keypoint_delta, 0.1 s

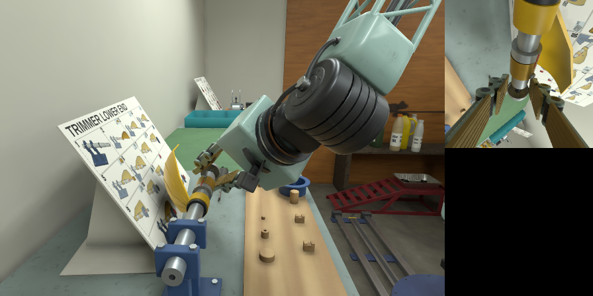R -26 226 570, -46 53 71, -70 -71 6, 42. Base. Camera 347, 0 28 96, 100 1 0

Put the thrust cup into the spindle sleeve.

R500500494492493501507507500 B500500500
